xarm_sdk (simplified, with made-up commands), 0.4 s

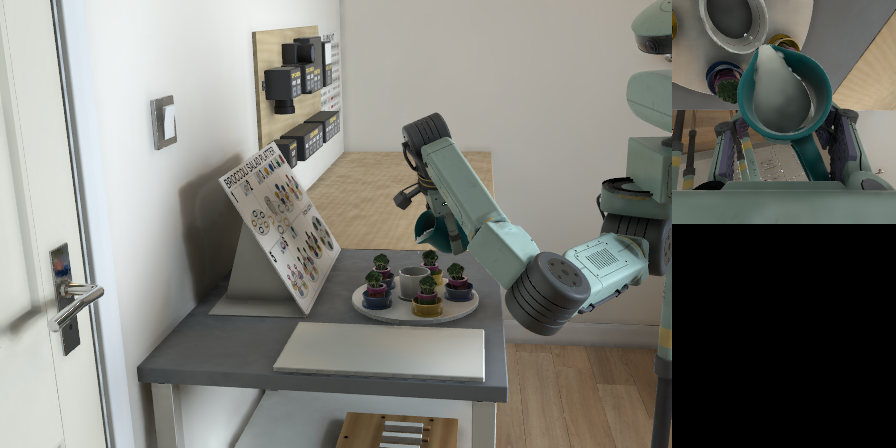R 556 -87 126, -19 -49 -85, 29 -85 43, 74. Base. Camera 647 1368 545, 9 -96 -26, -100 -8 -3
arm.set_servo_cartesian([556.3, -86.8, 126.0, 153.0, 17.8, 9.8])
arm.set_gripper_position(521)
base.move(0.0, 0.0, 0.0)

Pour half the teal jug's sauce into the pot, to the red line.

arm.set_servo_cartesian([557.7, -85.9, 128.0, 150.8, 23.1, 9.0])
arm.set_gripper_position(441)
